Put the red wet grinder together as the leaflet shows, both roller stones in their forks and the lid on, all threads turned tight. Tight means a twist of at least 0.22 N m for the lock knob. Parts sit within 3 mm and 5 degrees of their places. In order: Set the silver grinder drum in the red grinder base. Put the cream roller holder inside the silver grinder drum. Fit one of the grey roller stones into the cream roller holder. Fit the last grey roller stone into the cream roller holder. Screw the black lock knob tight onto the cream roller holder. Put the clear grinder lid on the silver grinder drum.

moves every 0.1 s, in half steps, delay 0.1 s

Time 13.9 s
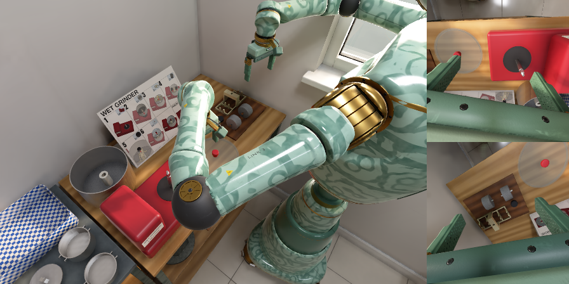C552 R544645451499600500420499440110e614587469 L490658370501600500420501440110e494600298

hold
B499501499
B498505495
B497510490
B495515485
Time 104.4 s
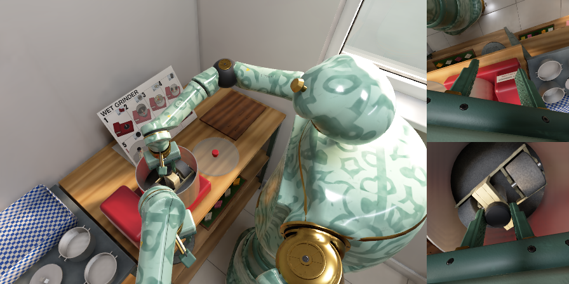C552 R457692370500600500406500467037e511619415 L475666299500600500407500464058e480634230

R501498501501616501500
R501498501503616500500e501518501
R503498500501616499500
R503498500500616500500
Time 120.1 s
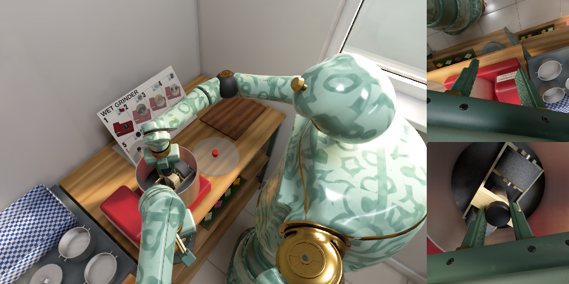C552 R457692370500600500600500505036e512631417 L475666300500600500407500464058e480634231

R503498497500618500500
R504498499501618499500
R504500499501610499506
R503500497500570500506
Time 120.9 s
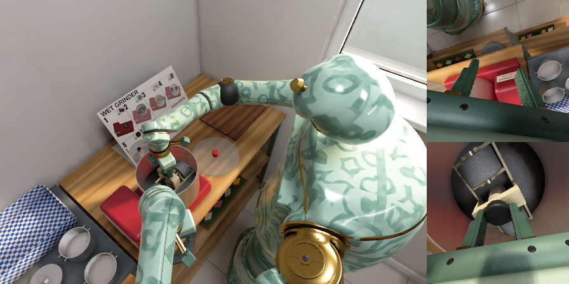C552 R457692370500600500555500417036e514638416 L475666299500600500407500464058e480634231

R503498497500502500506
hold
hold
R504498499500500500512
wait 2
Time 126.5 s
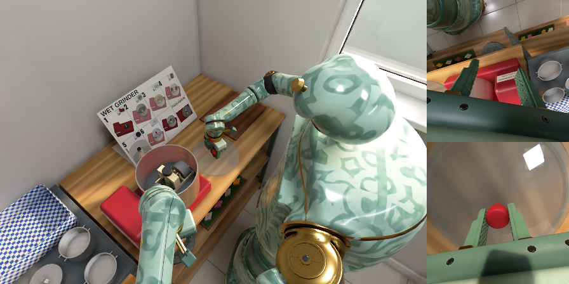C552 R501736421500600500555500417031e561657452 L475666299500600500407500464058e480634230

R500498500500500500490
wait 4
R501480499
R501456499
R500428500
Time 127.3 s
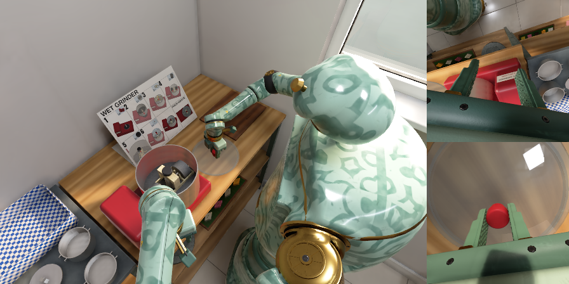C552 R501734421500600500555500417031e562657453 L475666300500600500407500464058e480634231

R500408500
R500394500
R499390499
R496390496
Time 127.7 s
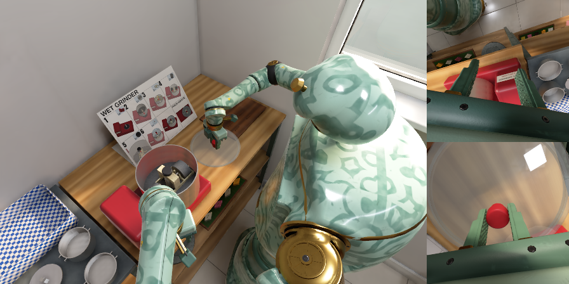C552 R501715421500600500555500417031e562649457 L475666300500600500407500464058e480634230

R493390495
R492388494e484444512
R491388490
R484392482500498500500
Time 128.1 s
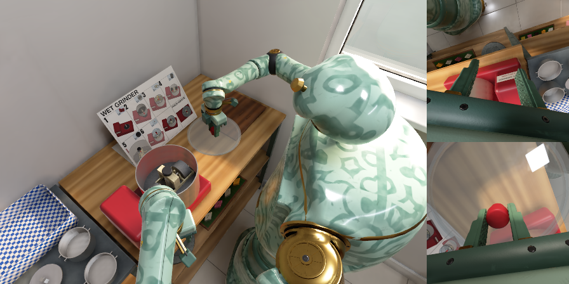C552 R500692419500600500555500417031e560639460 L475666300500600500407500464058e480634231

R472404469500494500500
R453434448500490500500
R438464429500490500500
R429486419500488500500
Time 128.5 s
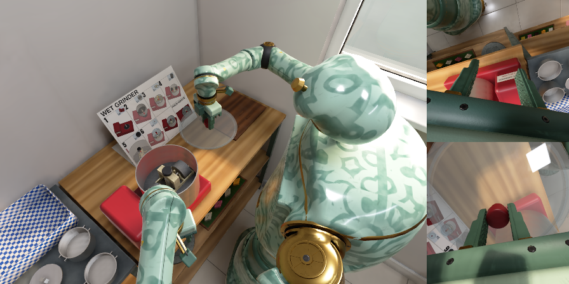C552 R493676411500600500559500419031e551630458 L475666300500600500407500464058e480634231

R426494416500488500500
R428498417500488500500
R428498417500488503500
R428498417500488503500
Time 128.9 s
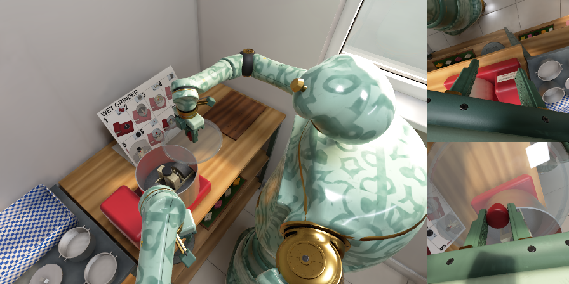C552 R478675394501600500566499425031e532629445 L475666300500600500407500464058e480634231

R428498417500486503500
R430502420500488503500
R437504427500488503500
R452508444499492501500
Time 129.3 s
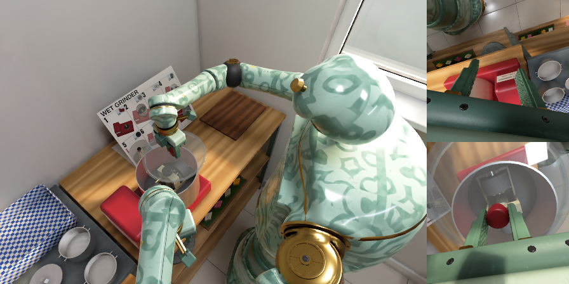C552 R463675377501600501572500431031e517628428 L475666299500600500407500464058e480634231

R466508463499494501500
R483506481
hold
hold
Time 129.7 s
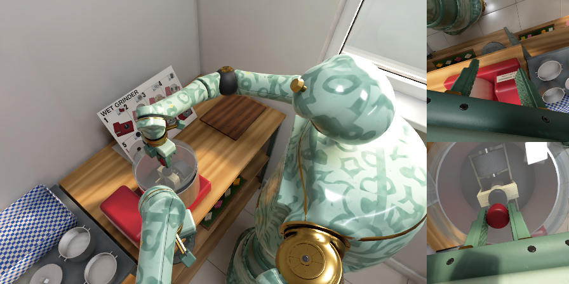C552 R457677370501600500575500434031e512628417 L475666299500600500407500464058e480634231

hold
hold
R501508499
R501518499
R501522499
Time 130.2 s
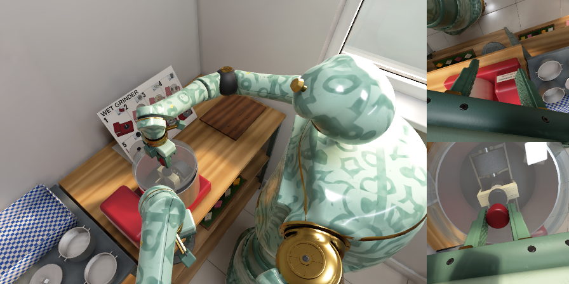C552 R457677370500600500575500434031e512628417 L475666299500600500407500464058e480634230

R501520499
R501518499
R500516500
R500514500
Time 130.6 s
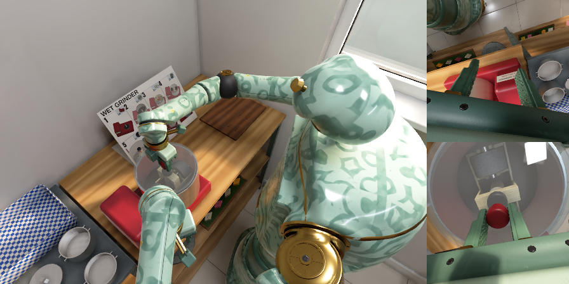C552 R457682370500600500575500434031e512631417 L475666299500600500407500464058e480634230

R503514500
R503508500
hold
hold
